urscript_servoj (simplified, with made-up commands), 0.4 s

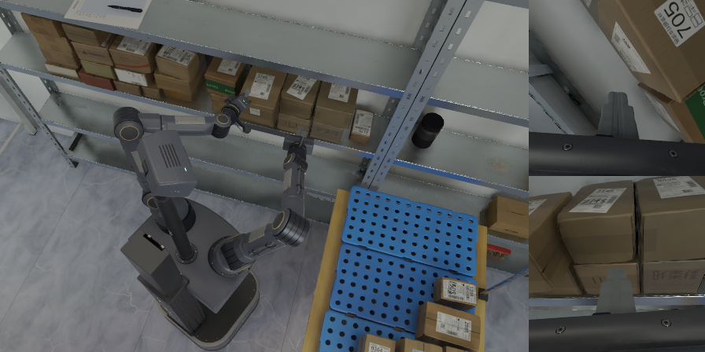R joints 23 15 39 110 7 -4 146, 575 -104 1223, 83 44 -34, 45 -89 -5, 0. L joints -45 9 -11 110 77 -52 -27, 539 135 1309, 95 22 -22, -31 58 -76, 0. Torso joints 573. Base. Camera -299 -546 2583, 40 28 -87, 60 -80 2
right: servoj([0.4060, 0.2561, 0.6860, 1.9267, 0.1229, -0.0669, 2.5397])
right: rq_move(255)
left: servoj([-0.7870, 0.1601, -0.1890, 1.9258, 1.3451, -0.8991, -0.4737])
left: rq_move(255)
set_torso([0.573])
set_base([0.000, 0.000, 0.0000])

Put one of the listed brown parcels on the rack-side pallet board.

right: servoj([0.0042, 0.2481, 0.3789, 1.9336, 0.2900, -0.1053, 2.4849])
right: rq_move(254)
left: servoj([-0.7644, -0.0071, -0.2038, 2.1437, 1.3122, -0.8051, -0.9586])
left: rq_move(252)
set_base([0.000, 0.000, 0.0004])
